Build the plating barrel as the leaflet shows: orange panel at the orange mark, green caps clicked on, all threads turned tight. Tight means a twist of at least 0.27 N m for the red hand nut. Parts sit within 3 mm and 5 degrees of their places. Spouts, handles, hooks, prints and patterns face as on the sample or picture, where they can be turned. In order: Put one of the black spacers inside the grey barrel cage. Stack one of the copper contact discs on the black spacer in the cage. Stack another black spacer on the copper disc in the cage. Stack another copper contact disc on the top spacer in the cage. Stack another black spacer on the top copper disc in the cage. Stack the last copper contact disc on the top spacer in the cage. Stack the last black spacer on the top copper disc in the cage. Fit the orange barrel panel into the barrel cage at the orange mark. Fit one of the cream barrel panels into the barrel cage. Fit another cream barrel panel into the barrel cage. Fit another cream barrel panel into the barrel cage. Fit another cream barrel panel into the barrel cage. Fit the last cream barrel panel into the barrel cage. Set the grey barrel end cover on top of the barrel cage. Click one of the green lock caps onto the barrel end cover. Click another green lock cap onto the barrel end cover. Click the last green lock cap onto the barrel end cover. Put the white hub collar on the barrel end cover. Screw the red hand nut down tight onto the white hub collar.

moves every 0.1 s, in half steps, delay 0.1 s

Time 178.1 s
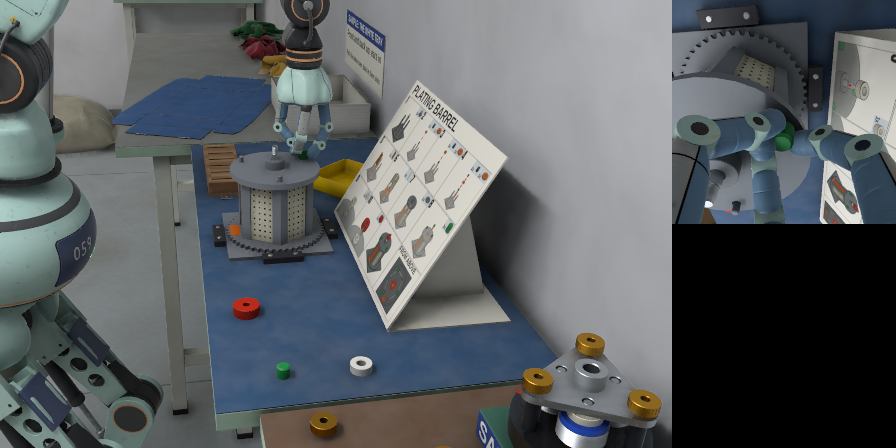C525 R489604545500600501592500461011t500492643i495516640m492487639e422486534

R499500491t500494500i506502500m494505501
R498490494t500488502i514504503m492514505
R499480498t500486503i520500505m491514506
R500474500t500491503i516498505m494516506
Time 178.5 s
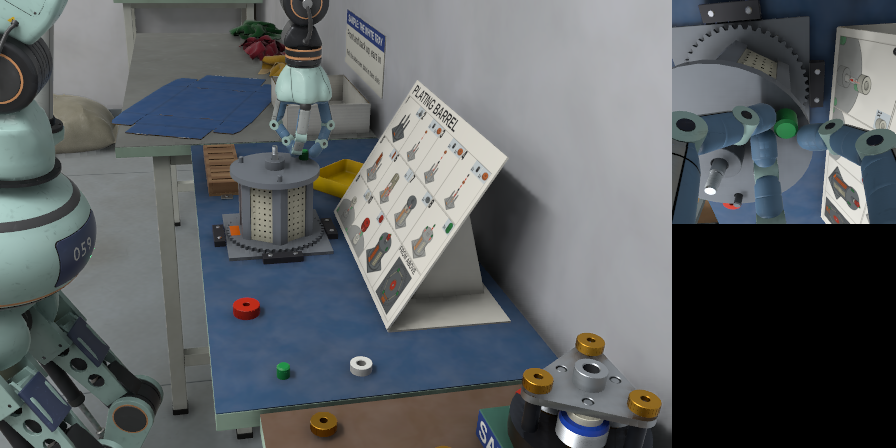C525 R488602543500600500592500461020t500482644i505519642m485495642e421486533

R500474500t500497502i510495503m497512504
R500484500i505494502m499509502
Rt500501500m499505501
Ri502497500m499503500
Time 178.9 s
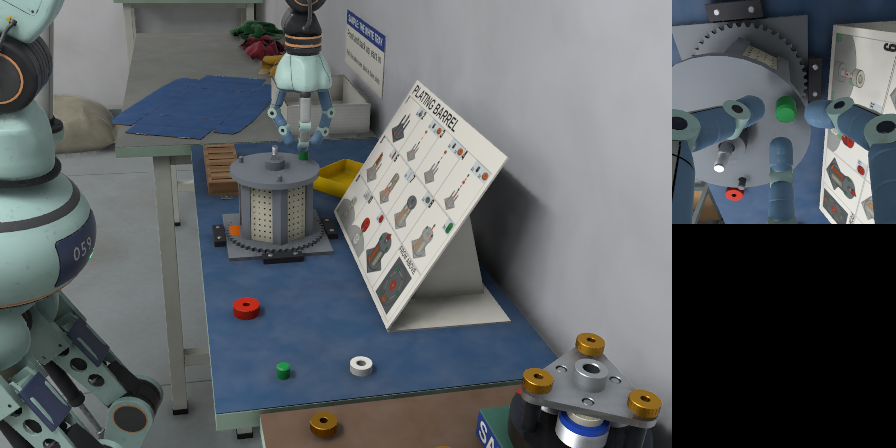C525 R488598544500600500592500461030t500476647i519514647m480509646e418484533

hold
Rt500505500i495496500m505498500
R503500500i496497500m504498500
R504500499t500505500i496497500m504498500
Rt500505500i495497500m505498500
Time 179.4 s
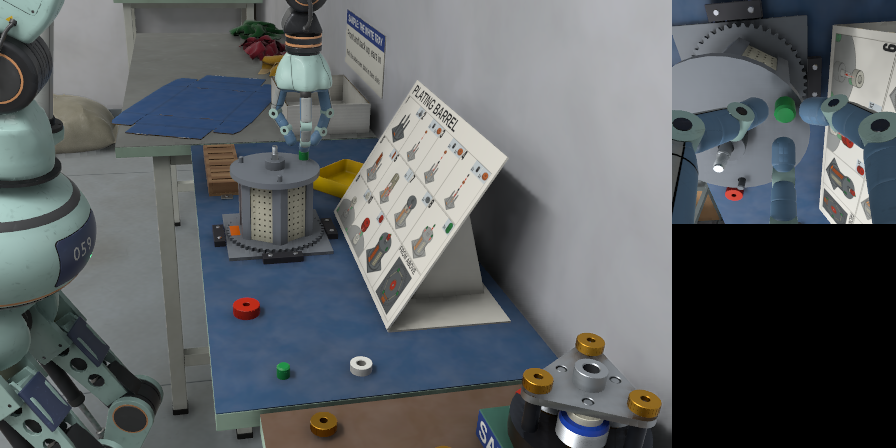C525 R489598544500600500592500461024t500480647i517510647m483510647e419484533

R502502499t500505500m504498500
R500502500t500505500i495497500m504498500
Rt500505500i495497500m505497500
R500502500t500504500
